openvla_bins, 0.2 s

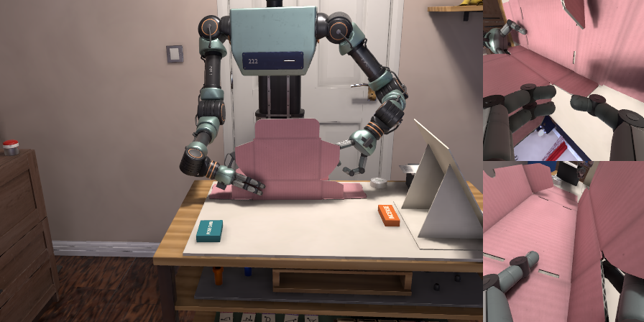R 56 92 1471, 92 38 6, 9 -5 -99, 66, tips 0 -42 142, 12 41 143, -12 40 143. L 311 26 1431, -67 74 2, 74 66 14, 17, tips 0 17 127, 12 -17 129, -12 -17 129. Base. Camera 592, -3 -95 -32

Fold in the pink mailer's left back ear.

128 128 128 128 128 128 144 128 128 128 128 128 128 128 128 128 149 152 122 116 122 123 33 128 126 129 128 129 128 128 129 128 128 128 128
